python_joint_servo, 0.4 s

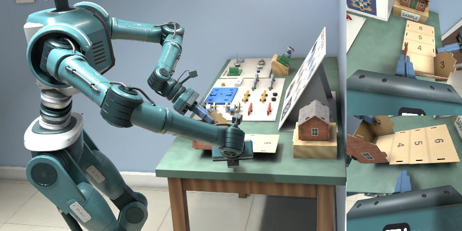R joints 68 52 -97 69 -33 57 -101, 510 -237 825, 6 79 -61, 100 -7 0, 0. L joints 78 12 -108 110 -160 78 -80, 456 -56 886, 73 -21 -65, -27 -96 1, 2. Torso joints 397. Base. Camera 409 -1577 1476, -4 94 -35, 100 1 -10
right.servo_j([1.193, 0.915, -1.700, 1.196, -0.575, 0.990, -1.766])
right.gripper.move(0.000)
left.servo_j([1.361, 0.208, -1.884, 1.927, -2.789, 1.361, -1.396])
left.gripper.move(0.002)
torso.move(0.397)
base.move(0.000, 0.000, 0.000)

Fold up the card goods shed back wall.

right.servo_j([1.190, 0.832, -1.688, 1.123, -0.577, 0.995, -1.761])
left.servo_j([1.358, 0.208, -1.887, 1.925, -2.793, 1.359, -1.394])
left.gripper.move(0.000)
